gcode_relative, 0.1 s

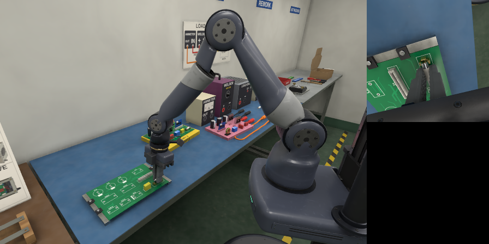R 506 32 35, 6 9 -99, -85 53 -1, 9. Base. Camera 285 620 540, 19 -89 -41, -98 -21 1

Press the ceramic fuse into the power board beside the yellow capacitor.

G91 G1 X-1.6 Y-0.9 Z-0.5 A-0.8 B0.1 C0.0 S0.0
